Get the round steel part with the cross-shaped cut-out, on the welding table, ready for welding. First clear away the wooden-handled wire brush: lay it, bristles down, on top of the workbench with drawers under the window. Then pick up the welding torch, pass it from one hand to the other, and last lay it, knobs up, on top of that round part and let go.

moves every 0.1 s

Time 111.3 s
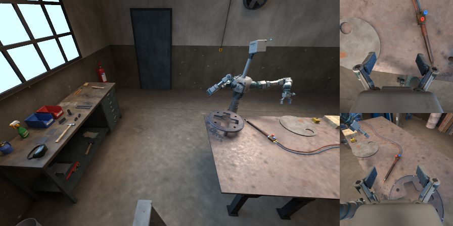C537 R728697647569539439436493423096e645739698 L866741623503588453400500493096e909703713

B501507503
hold
hold
hold
hold
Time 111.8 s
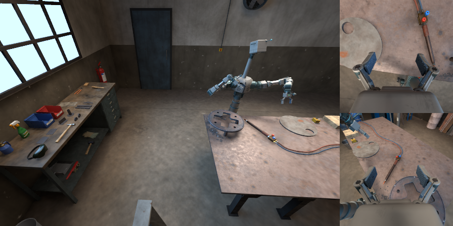C537 R729697646569539439436494423096e647739697 L867740623504588453400500492096e911703714

hold
hold
R503506499501501501500 L501507502500500502500
R505516497502502502500 L499516503500499504500
R509527494504504504500 L498528504500498506500
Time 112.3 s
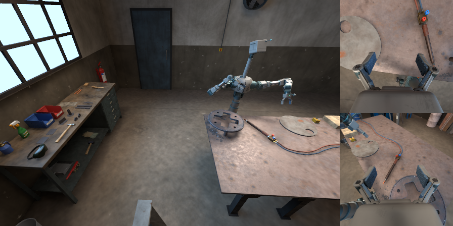C537 R731700645568541439435494424096e648740696 L868744623501588453400497491096e913708714

R512535492506505506500 L498538506500497508500
R514540490506506506500 L499545507499497509500
R515543490506506506500 L498549506499497510500e500592500
R515544490507506507500 L496551505500497511500e492583505
R514544490507506507500 L495551505500496511500e489564513
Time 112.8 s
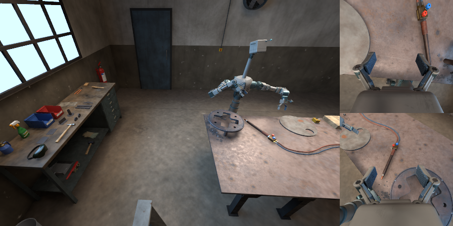C537 R739723639556555438428494431096e652745693 L867769625488587452403479486096e914748716

R514544490506506507500 L489549502500496512500
R513543491506506507500 L483546497500495512500
R513543490506506506500 L475540491501495507500
R514543489506506506500 L468534485503495501500e486517473
R514543489506506506500 L463525480505494496500e476523457
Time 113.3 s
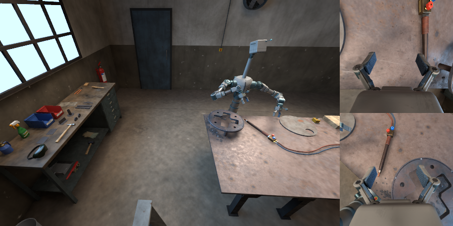C537 R747748633541569440422493438096e660752686 L857794622479586453409465477096e907766714

R515541490505505505500 L460517477505494493500e466529449
R516541489505505505500 L458508475505495492500
R517541489506506506500 L456503474504496492500
R519539487506506506500 L455500473504496492500
R521538486507506507500 L455501473504496493500
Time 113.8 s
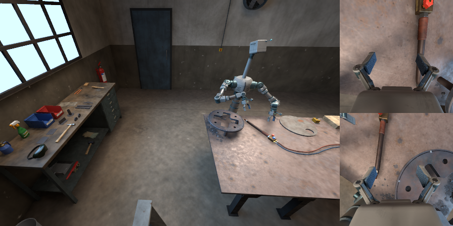C537 R757771626527579445417490446096e673759679 L835801607495592461408480465096e885779686

R522534485507507507500 L456502473504496494500e454495455
R522528484507507507500 L457503473503496494500e459485458
R519519487505506506500 L459506472503496493500e457481461
R513511492503504504500 L461511472504495493500e455479464
R506504496 L470517476504496494500e459485473
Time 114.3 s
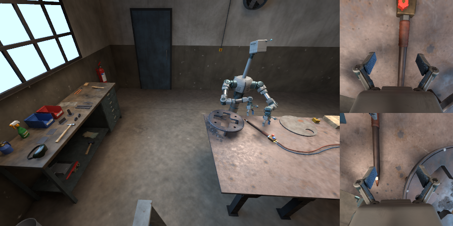C537 R768786618511587452412486454096e690761672 L812806591509595470410495456096e861772664

L480522480502497495500e465494484
L491521487501498497500
L500515493
L503508498
L502502500
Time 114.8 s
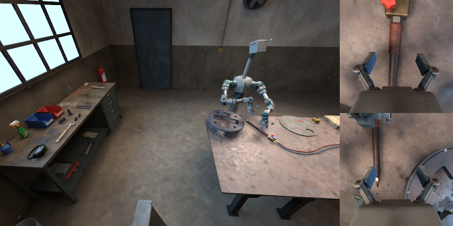C537 R768786618511587452412486454096e691761672 L807816584515595473412501453096e850771659

hold
hold
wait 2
R499498502
R498497502
hold
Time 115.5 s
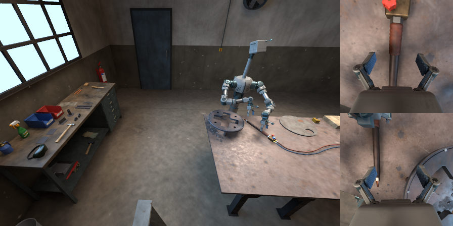C537 R768786618511587452412486454096e691761672 L808816584514595473412500453096e851771660

hold
hold
L500504500
L502511498500501500500
L503518497499502500500
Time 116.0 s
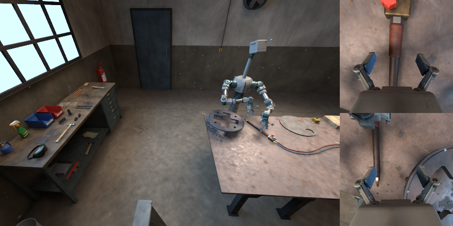C537 R768786618511587452412486454096e691761672 L808820583514595473411500454096e851772660

L504521496499502500494
L503518496500502500500
L502512498
L501506500
L500501501499500500500
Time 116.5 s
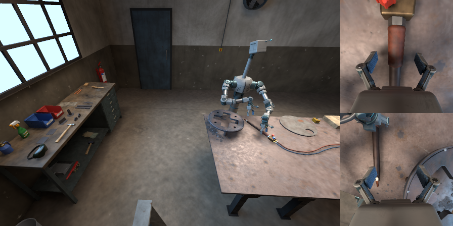C537 R768786618511587452412486454096e691761672 L810828581513595473410500456090e849774661

hold
L500497501
hold
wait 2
L500498502500500500460
L500498502500500500460
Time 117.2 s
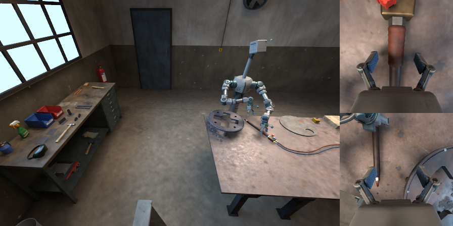C537 R768786618511587452412486454096e691761672 L810828581513595472410500456083e850774661

L499498501500500500460
L499498501500500500460
L499498501500500500460
L499498501500500500463
hold
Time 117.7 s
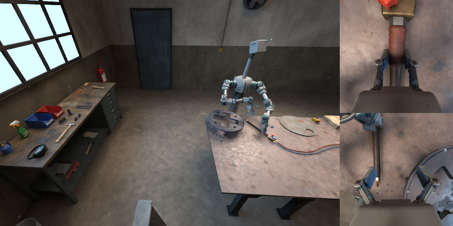C537 R768786618511587452412486454096e691761672 L810828581513595472410500456037e850774661

hold
R503499502 L499496501
R509501502 L499491501
R516504502500501500494 L499483501
R524506504 L499473501
R529508505500501500490 L499465501
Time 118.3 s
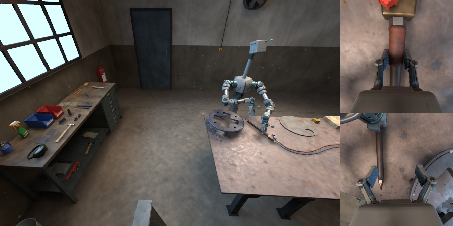C537 R775788618510587452412486455090e697762670 L810824581513595473410500456037e851773660

R530509505 L498459502
R529510504 L498457502
R527511504499501499500 L498459502
R522511503 L499464502
R514509503500501499500 L499468501
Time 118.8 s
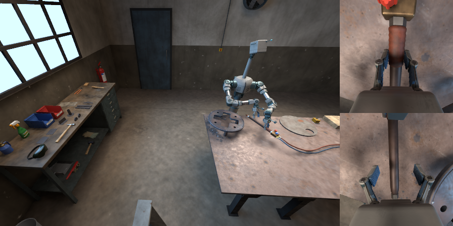C537 R790795619510587452411486456085e711764669 L810806581513595473410500456037e853766657

R507506503 L498473501
L498479502
L498485503
hold
hold
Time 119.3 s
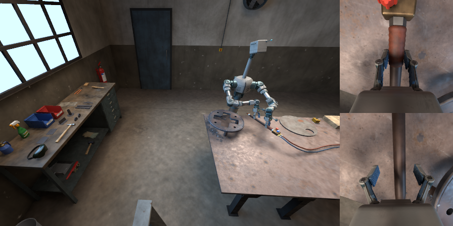C537 R792797620510587453411487457085e712765669 L810800581513595473410500456037e853763656

hold
L498493502
hold
R498497503
L499493503498501499500
hold
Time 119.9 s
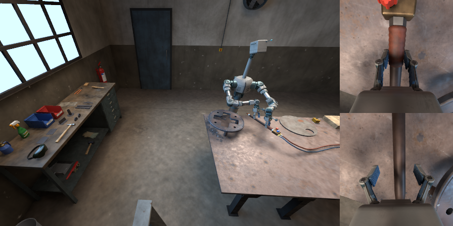C537 R792797620510587453411487457085e712765669 L810799581514595472410500456037e853763656

hold
hold
R499503500
R498509497501500501494
R497516495
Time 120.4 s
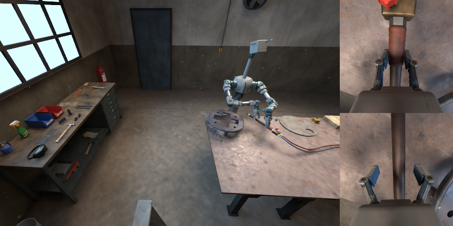C537 R792800618509588453411486457082e713766669 L810799581514595472410500456037e853763656

R497521493502501501486
R497523492502501501500
R497521492502501501491
R497516494
R498510497500500501500
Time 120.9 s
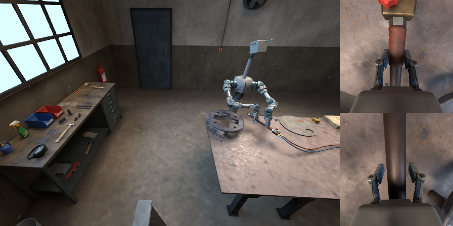C537 R791812614506590457411486458062e715769671 L810799581514595472410500456037e853763656

R498504500
R499499502500500500500
L499494503500501500500
R499497502500500499460
R498498502500500500460 L499493502
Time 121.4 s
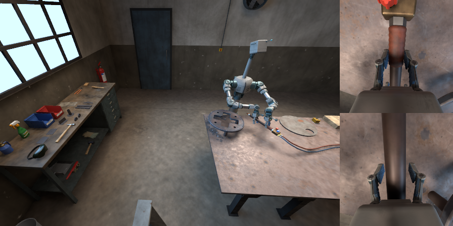C537 R791813613506590457411486457058e715769671 L810800581513595472410500457037e853763656

R498498502499500500460
R499498502499500500460
R499498502500500500467
hold
hold
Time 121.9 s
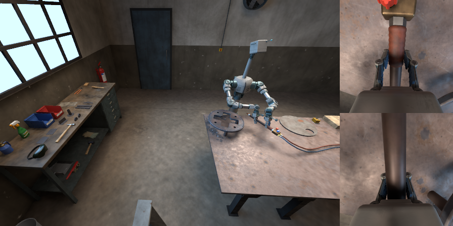C537 R791813613506590457411486457011e715769671 L810800581513595472410500457037e853763656

hold
L499497503500500500533
hold
L499499503
hold
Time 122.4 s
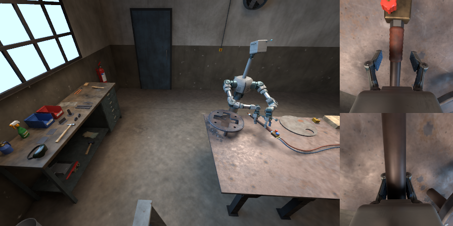C537 R791814613503593463411485457011e718767670 L810799580513595472410500456070e853763656

hold
hold
L499493502500500500514
L500483500e500488496
R499490501492500496500 L502469498500500500525e499480492
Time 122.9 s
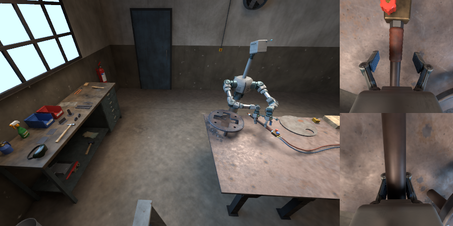C537 R791814613504592462411486456011e717768670 L810795580513595472410500457089e853761656

R496485502492499496500 L502456497e497476491
R494478501492498496500 L502449497e496472490
R492472500492497495500 L503445496e498464490
R488462501491496494500 L508446497499500499500e501465493
R483456502490496494500 L515448500499502499500e506470497
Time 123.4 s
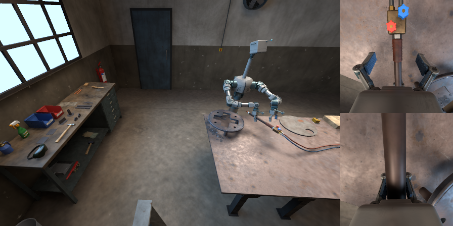C537 R786802614509591459414486450011e711765669 L814768577513595472410500457096e854745651

R476457501490494494500 L522453504498507499500e519472502
R467464501492491495500 L530459506495512499500e532478508
R459472501493489496500 L537464508494515498500
R453482500494488495500 L540468509495515498500
R450490501495488495500 L535474509496513499500
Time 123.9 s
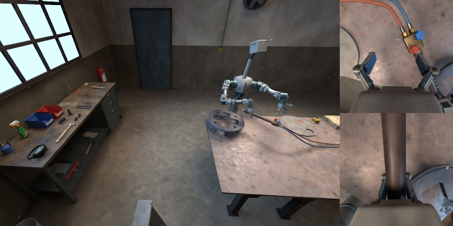C537 R766789613522589460429486431011e688759672 L832749580508592461402500480096e871735657

R449493501496489495500 L525481507497510499500
R449494500495490495500 L514488505498505499500
R449494500495490494500 L504494504499502500500
R449494500496490494500
R449493501496490494500
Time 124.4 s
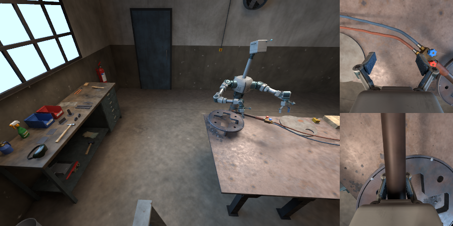C537 R740789613530590468452486413011e666756683 L838746582505591458401499487096e878733661

R449494501496490493500
R448494501497491492500
R448494501497491492500
R449493501498490493500
R449493501498490493500
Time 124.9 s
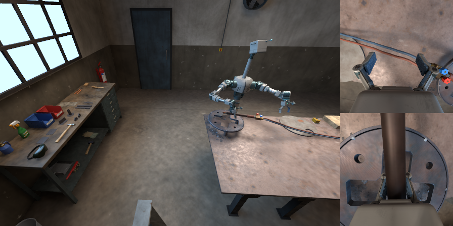C537 R713789613537590478477486404011e654753693 L838746582505591458401499487096e878733661

R449494501498490492500
R450497502499489492500
R450500503500488493500
R457508502499491491500
R467517502499495491500
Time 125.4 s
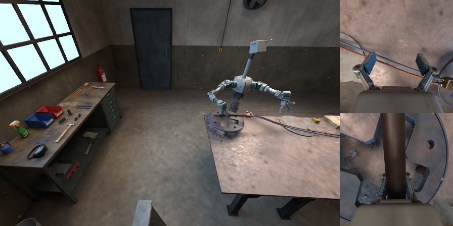C537 R688794613544589487500486401011e649752698 L837746582505591458401500487096e878733661

R479523503500499491500
R489522503
R495516503
R498510504
R500503504
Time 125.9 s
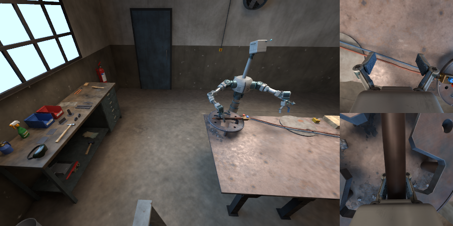C537 R683806613543589487499486401011e649756700 L837746582505591458401500487096e878734661

R500498503
R501494503
hold
hold
hold
hold
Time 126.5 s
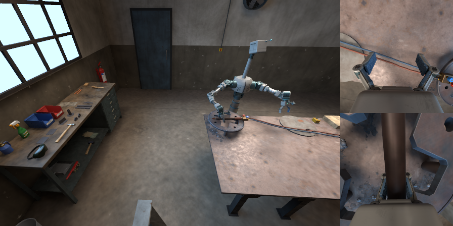C537 R683807613543589486499486401011e649757700 L837746582505591458401500487096e878733661

L501497503
hold
hold
hold
R501494503
R501496503501498492500
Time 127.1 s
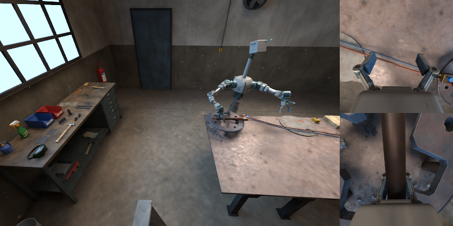C537 R683807613543589486499486401011e649757700 L838745582505591458401500487096e878733661

R501498503
R501499503500499493500
R500499503
R500499503
R501499503501498492500
